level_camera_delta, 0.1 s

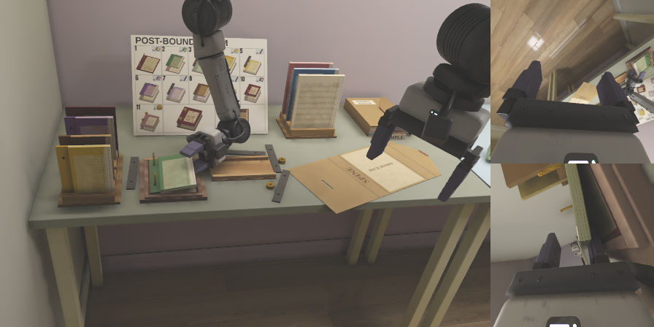R -87 638 971, -63 18 -75, 22 97 4, 45. L 251 304 488, -17 99 -2, -76 -12 64, 94. Base. Camera 693, 5 54 84, 100 -9 0

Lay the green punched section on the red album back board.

R518500504 L500500500 B500500500
